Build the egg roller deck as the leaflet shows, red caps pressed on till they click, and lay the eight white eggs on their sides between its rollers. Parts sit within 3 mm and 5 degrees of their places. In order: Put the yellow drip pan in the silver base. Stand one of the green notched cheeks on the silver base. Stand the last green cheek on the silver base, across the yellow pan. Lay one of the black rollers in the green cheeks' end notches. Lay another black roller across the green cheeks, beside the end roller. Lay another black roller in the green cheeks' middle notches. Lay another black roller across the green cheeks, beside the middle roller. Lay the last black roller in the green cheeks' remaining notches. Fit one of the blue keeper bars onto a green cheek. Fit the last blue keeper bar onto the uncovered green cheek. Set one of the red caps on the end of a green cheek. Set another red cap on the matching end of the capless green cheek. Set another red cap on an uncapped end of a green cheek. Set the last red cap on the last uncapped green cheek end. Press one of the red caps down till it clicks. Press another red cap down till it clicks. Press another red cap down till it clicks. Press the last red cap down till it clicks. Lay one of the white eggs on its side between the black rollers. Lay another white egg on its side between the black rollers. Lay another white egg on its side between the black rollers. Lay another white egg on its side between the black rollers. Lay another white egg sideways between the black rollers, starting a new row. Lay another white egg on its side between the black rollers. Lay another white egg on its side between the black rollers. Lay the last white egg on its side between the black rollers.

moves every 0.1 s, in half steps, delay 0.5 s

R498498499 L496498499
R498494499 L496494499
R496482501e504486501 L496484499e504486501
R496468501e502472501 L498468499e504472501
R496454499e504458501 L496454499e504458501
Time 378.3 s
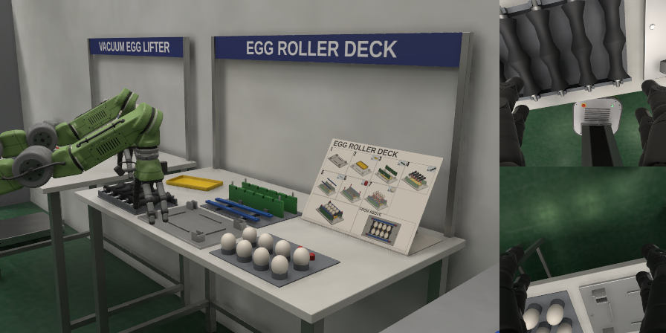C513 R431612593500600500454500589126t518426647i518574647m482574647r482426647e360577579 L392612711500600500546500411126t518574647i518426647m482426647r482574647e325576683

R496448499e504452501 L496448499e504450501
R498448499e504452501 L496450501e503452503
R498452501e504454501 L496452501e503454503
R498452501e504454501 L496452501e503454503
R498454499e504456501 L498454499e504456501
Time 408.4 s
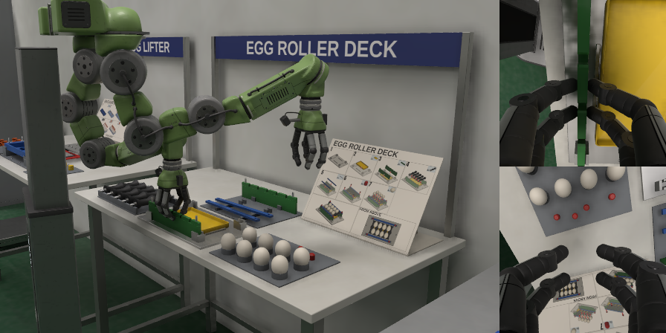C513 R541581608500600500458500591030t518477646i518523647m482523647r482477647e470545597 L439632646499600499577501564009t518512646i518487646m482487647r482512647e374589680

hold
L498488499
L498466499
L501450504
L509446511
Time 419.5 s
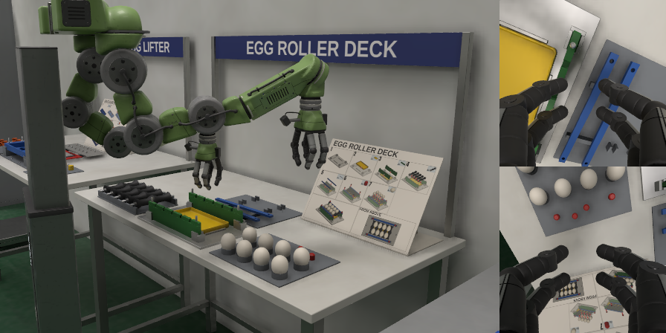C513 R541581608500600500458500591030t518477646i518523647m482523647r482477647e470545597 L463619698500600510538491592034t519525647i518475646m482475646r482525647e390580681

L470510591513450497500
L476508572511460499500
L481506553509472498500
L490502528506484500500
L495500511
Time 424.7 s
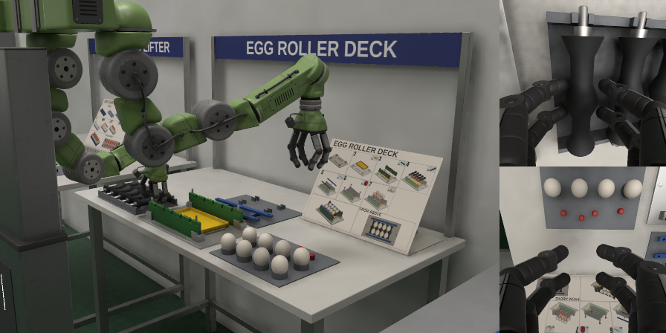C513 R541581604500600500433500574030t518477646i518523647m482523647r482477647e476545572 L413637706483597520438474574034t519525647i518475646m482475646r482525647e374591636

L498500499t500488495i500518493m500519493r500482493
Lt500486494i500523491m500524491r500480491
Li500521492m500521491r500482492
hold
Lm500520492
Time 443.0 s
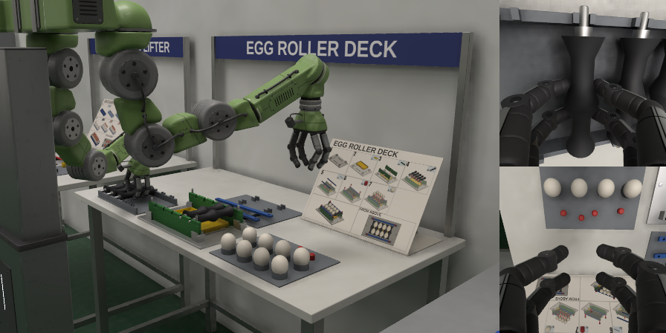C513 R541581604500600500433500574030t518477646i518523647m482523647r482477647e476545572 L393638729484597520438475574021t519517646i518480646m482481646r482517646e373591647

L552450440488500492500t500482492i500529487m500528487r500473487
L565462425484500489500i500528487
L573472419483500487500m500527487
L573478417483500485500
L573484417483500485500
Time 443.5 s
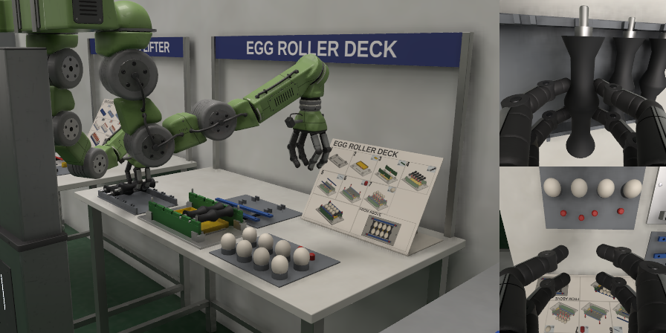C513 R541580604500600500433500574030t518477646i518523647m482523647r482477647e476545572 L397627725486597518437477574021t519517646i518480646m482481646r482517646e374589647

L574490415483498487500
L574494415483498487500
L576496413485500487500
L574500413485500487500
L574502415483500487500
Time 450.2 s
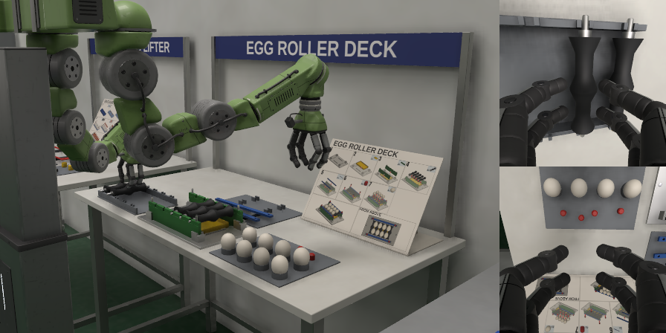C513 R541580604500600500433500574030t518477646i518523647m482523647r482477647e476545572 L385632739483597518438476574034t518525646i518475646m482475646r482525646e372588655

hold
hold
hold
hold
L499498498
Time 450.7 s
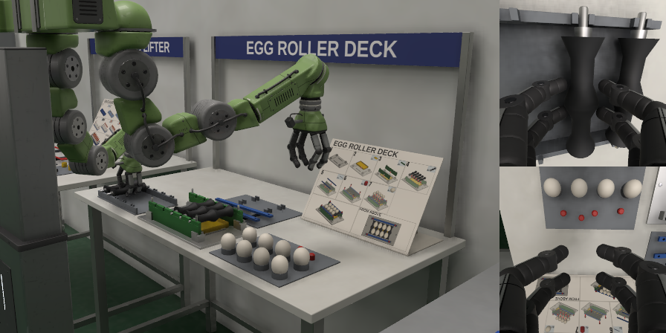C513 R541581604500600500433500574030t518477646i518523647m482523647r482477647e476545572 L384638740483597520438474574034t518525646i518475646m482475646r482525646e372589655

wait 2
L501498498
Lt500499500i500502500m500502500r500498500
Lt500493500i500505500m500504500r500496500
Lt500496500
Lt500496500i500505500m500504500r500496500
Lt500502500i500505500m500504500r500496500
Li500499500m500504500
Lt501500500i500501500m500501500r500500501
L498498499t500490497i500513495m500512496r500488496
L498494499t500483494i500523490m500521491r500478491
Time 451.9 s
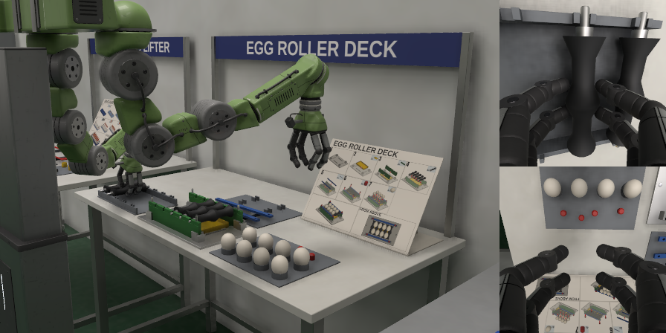C513 R541581604500600500433500574030t518477646i518523647m482523647r482477647e476545572 L384638740483597520438474574026t518520646i518479647m482479646r482521646e372589655

L499474498t500486495i500520492m500519492r500481492
L502450494t500486495i500523491m500522491r500479491
L517440478497500497500t500485494i500524490m500523490r500478490
L535442458491500493500t500482493i500527488m500526488r500475488
L555450438488500490500t500480491i500530486m500528486r500472486
L567462423485500487500t500480491i500531485m500530485r500471486
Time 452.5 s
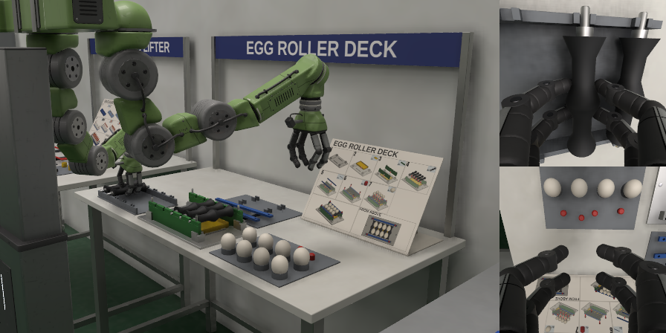C513 R541581604500600500433500574030t518477646i518523647m482523647r482477647e476545572 L384637740483597519438474574022t518519646i518481646m482482646r482518646e372589655

L573472417483500487500
L576478415481500486500
L576484413481500486500
L576490413483500487500
L577494411485498487500
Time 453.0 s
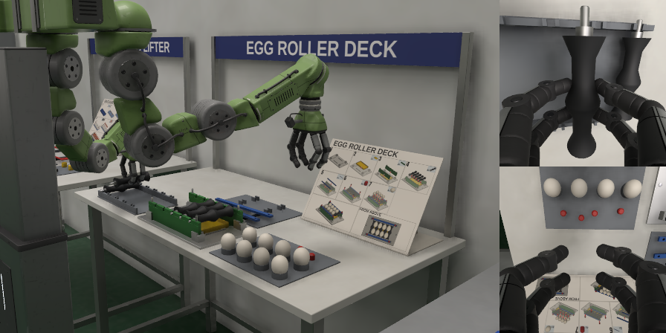C513 R541580604500600500433500574030t518477646i518523647m482523647r482477647e476545572 L392624730489598514437482575020t519518646i518482646m482482646r482518645e374586652

L577498411485498487500
L575500411485500487500
L575502411483500487500
L576502413483500485500
L576504413483500485500
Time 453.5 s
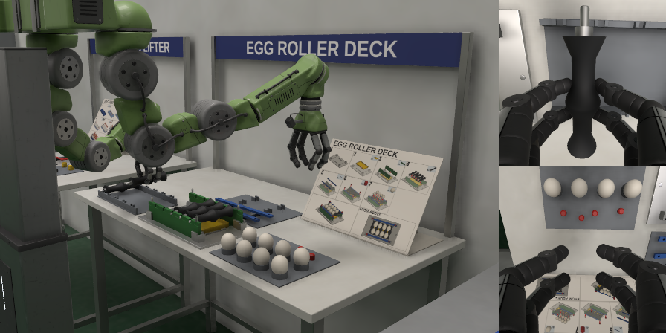C513 R541581604500600500433500574030t518477646i518523647m482523647r482477647e476545572 L413620708500600500436500577020t519518645i518482646m482483646r482518645e376584645

L573506417485500487500
L566508421486500490500
L551514437488500490500
L532518459490500491500
L514514479
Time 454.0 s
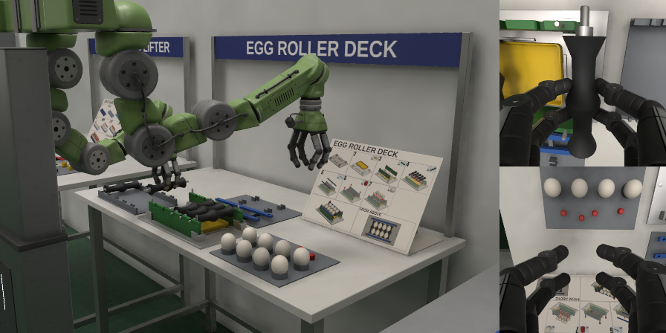C513 R541581604500600500433500574030t518477646i518523647m482523647r482477647e476545572 L433620685511599488436516575020t519518645i518482646m482483645r482518645e378586639

hold
L498498499
hold
Le490462491
Le490464491
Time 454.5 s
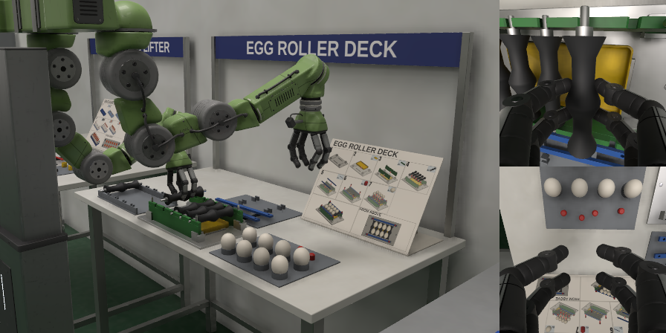C513 R541581604500600500433500574030t518477646i518523647m482523647r482477647e476545572 L447624669518596478438528573020t519518645i518482646m482483645r482518645e380592637

Le490464491
L496498501
Lt499480491i501530485m501529486r501471486
hold
L498498499e490464491
Le490464491
hold
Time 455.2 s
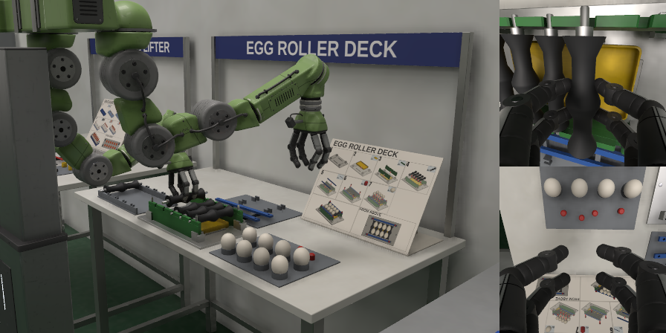C513 R541581604500600500433500574030t518477646i518523647m482523647r482477647e476545572 L447624669519596478438529573020t519518645i518482646m482483645r482518645e380592637

hold
L501508498
L501518498
L501522498
L499522498i501530485m501529486r501471487
L499518498i501530485m501529486r501471487
L496514499i501530485m501529486r501471487
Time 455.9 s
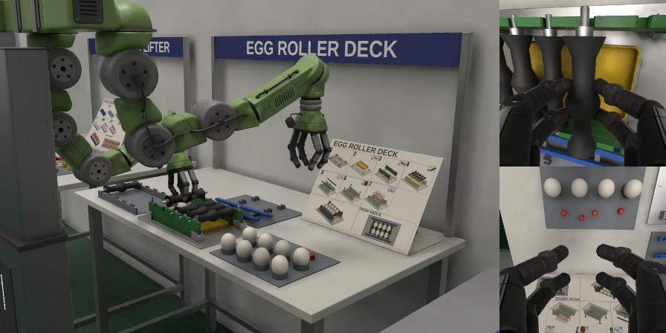C513 R541581604500600500433500574030t518477646i518523647m482523647r482477647e476545572 L447625669519596478438529573020t519518645i518482646m482483645r482518645e380592637

Li501530485m501529486r501471486
L498500499t499479490i501530485m501529486r501471486
Li501530485m501529486r501471486
Li501530485m501529486r501472486
Lt499484494i501523490m501522491r501478491
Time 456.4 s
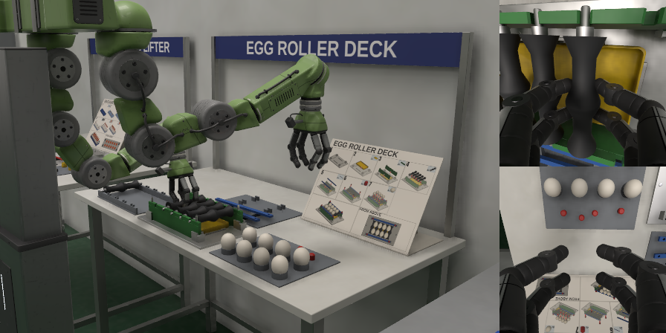C513 R541581604500600500433500574030t518477646i518523647m482523647r482477647e476545572 L447631669519596477438529573020t519518646i518482646m482483646r482518646e379594636

Lt500495498i500508497m500508497r500492497
Lt500501500i500499500m500499500r500501500
Lt500501500r500501500
Lt500502500i500499500m500499500r500501500
Lt500502500i500498500m500498500r500502500
L498500499t500503500i500498500m500498500r500503500
Li500498500m500498500
Li500498500m500497500r500502500
Li500498500r500502500
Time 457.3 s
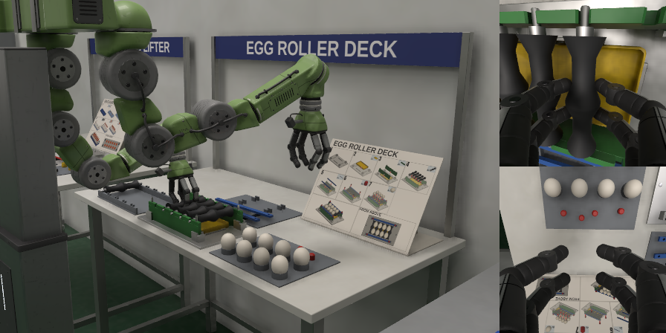C513 R541581604500600500433500574030t518477646i518523647m482523647r482477647e476545572 L447631669519596478438529573025t519520646i518480646m482480646r482520646e379594636

L496496499t499501500i500498500m500498500
L495478503t499501501
L489460509m500499501
L479454521502502501500t500501501r500501501
L468458533503502503500
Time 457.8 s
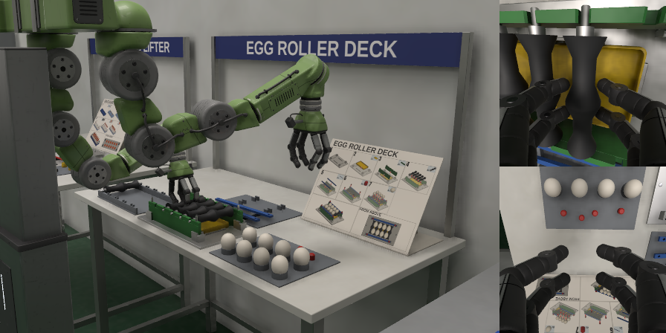C513 R541581604500600500433500574030t518477646i518523647m482523647r482477647e476545572 L447631669519596478438529573030t519523646i518477646m482477646r482523646e379595636

L452474553508500508500
L434488571513500512500
L425498581513500512500
L423502582514500510500
L423504582513500512500
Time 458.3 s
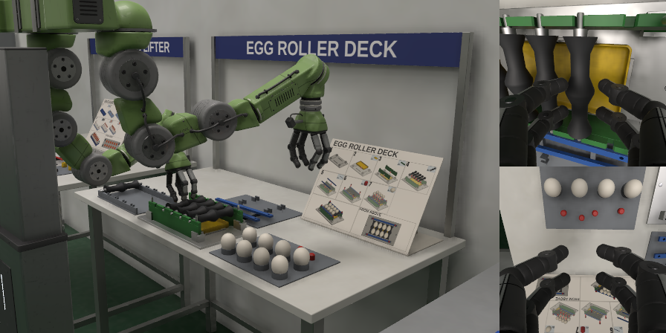C513 R541581604500600500433500574030t518477646i518523647m482523647r482477647e476545572 L443622673518596479438528574033t518525647i518476646m482475647r482525647e379590638

L423504582513500512500
L425504583515500513500
L424504585515500513500
L423504582515500513500
L423504582515500513500
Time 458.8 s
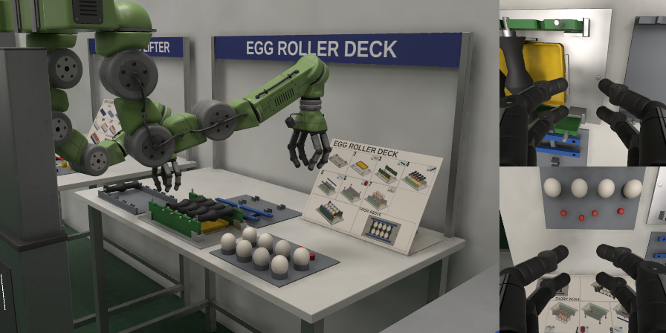C513 R541581604500600500433500574030t518477646i518523647m482523647r482477647e476545572 L425621694509599489436514576033t518525647i518476646m482475647r482525647e376585642

L423504582515500513500
L425504583517500513500
L425504583518500511500
L425504583516500511500
L425504583514500510500
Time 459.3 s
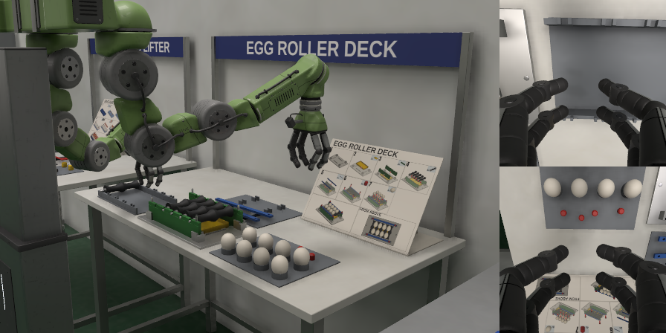C513 R541581604500600500433500574030t518477646i518523647m482523647r482477647e476545572 L405623716499600501436499577033t518525647i518476646m482475647r482525647e375584649

L427506581514500510500
L440516566514500510500
L455530548512500508500
L473544528509500505500
L485548517
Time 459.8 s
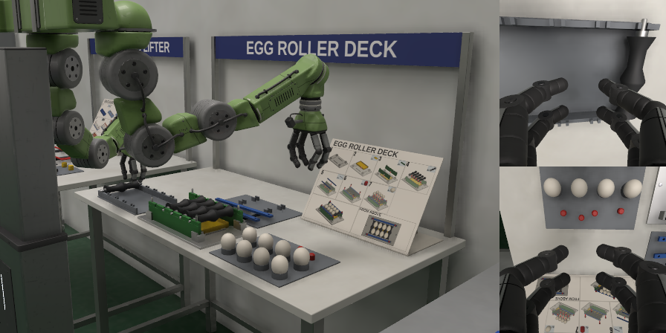C513 R541581604500600500433500574030t518477646i518523647m482523647r482477647e476545572 L386624738489599513437483576033t518525647i518475646m482475647r482525647e372584659

L493544509
L496534505
L498518501
Le500468500
Le502468501
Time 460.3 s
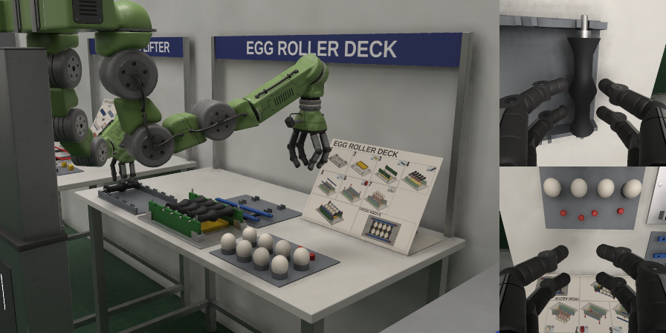C513 R541580604500600500433500574030t518477646i518523647m482523647r482477647e476545572 L375633750484597519438475574033t518525647i518475646m482475647r482525647e370585663

Le499466502
Le501466502
Le501466502
L501498498
Le501466502
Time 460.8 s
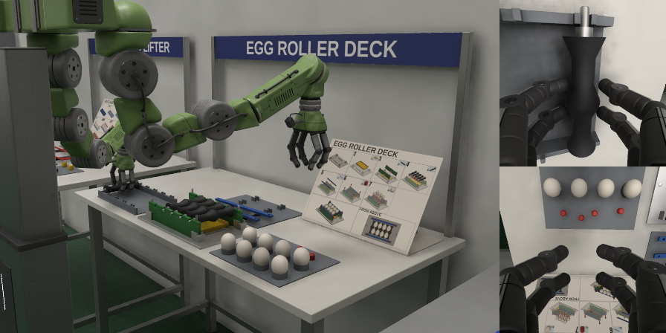C513 R541580604500600500433500574030t518477646i518523647m482523647r482477647e476545572 L374638751484597520438474574033t518525647i518475646m482475647r482525647e370586663

L501496498
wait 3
Lt500494500i500504501m500506500r500494500
hold
Lt500494499i500505500m500506499r500494499
Lt500499500i500506500m500505500r500494500
Lt500494498i500507498m500507498r500493498
Lt500486495i500518493m500519493r500482493
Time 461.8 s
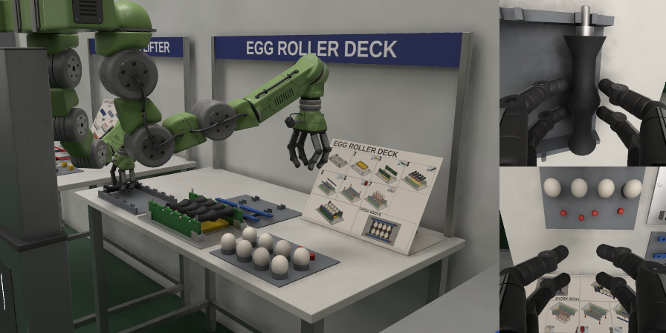C513 R541580604500600500433500574030t518477646i518523647m482523647r482477647e476545572 L375637751484597520438474574032t518524647i518476646m482476647r482524647e370586663

Lt500479491i500527487m500528487r500472487
Lm500527487r500473487
Lt500482492i500524489m500525488r500475488
Lr500476490
L501484496m500524489
L501464496m500525489r500476489
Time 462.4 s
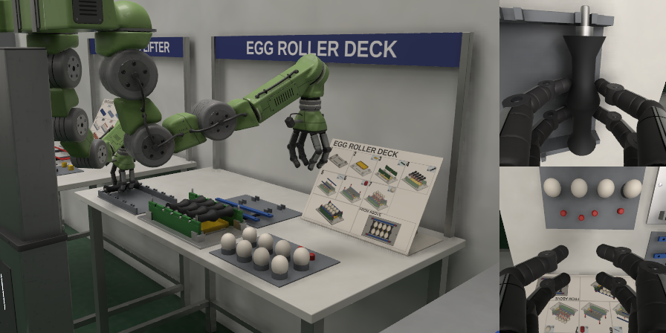C513 R541580604500600500433500574030t518477646i518523647m482523647r482477647e476545572 L375638751484597520438474574022t519519647i518481647m482482647r482518647e370586663

L507446490498498499500i500525489
L520442474495500496500
L538448454491500493500
L555458437488500490500
L567466425485500487500
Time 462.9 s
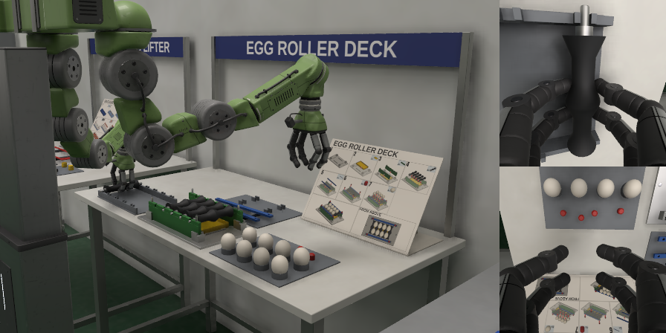C513 R541580604500600500433500574030t518477646i518523647m482523647r482477647e476545572 L375636751484597520438474574021t519518646i518481646m482482646r482518646e370585663

L570472422483500487500
L570478420483500487500
L571484418485500487500
L571490418485500487500
L571492418484498489500
